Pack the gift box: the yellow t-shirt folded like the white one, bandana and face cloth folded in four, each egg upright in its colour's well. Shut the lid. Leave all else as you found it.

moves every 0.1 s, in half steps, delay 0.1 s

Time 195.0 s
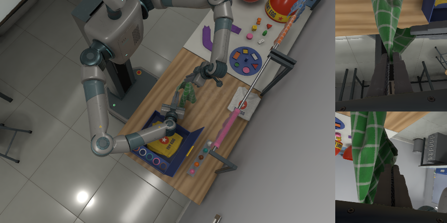C572 R520825380519544588402500521002e429773294 L532801391455587522456500410009e565727461

R485468486479510506500 L494484503500472500500e517512529
R487468486479508506500 L495484505500472500500e516510532
R489466486479508506500 L495484505500472500500
R489466486479508506500 L495482505500472500500
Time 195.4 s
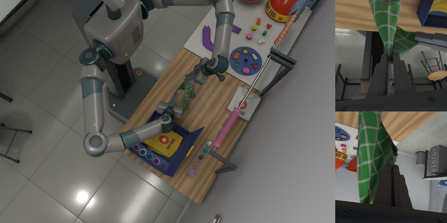C572 R517820377522555581404500526002e425762294 L531799391452587514472500404009e567727466

R488464488479510506500e491434508 L494482503500472500500
R488464488479510506500 L494482503500470500500
R488462490479510508500 L494482503498470500500e510500533
R490464492479508508500 L495482505498472500500e514510534
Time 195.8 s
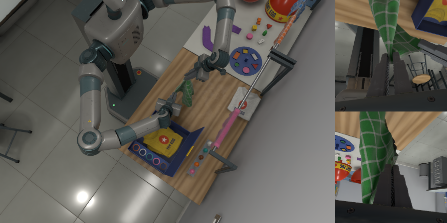C572 R516815374524564573405500531002e422751295 L530796391451587507487501401009e568725472

R490464492481508507500 L497484505498472500500e514510532
R492464491481508507500 L497482505500472502500
R490462492481508507500 L497482505500472502500
R490460492479508508500 L494482503500472500500
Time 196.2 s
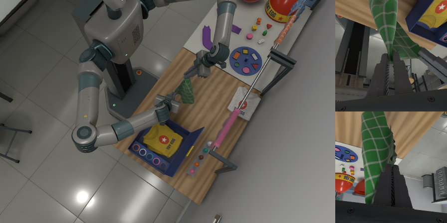C572 R514808371525574563407500537002e420741297 L530793392450587497506500400009e570725478

R490460492479510510500 L494484503500472500500
R491460494479510510500 L494482503500472500500
R493460493479510510500 L495482505500472500500
R493460495481508509500e509438527 L494482503500472500500
